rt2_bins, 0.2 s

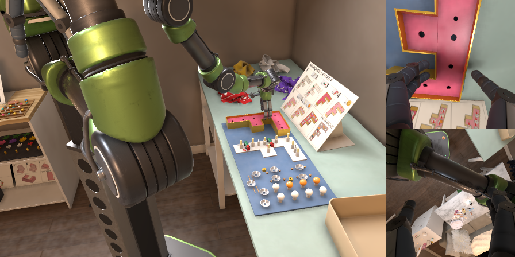R 234 -342 1600, 0 0 -100, 100 0 0, 126, tips 0 -75 146, 12 74 147, -12 74 147. L 263 750 867, 1 -2 -100, -52 85 -3, 76, tips 0 47 145, 12 -46 147, -12 -46 146. Base. Camera 624 -626 1736, -42 71 -56, 89 45 -9

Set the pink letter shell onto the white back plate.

0 128 128 128 128 128 128 0 128 128 128 128 128 128 128 128 128 127 128 118 128 128 128 102 128 128 128 128 128 128 128 128 128 128 128 128
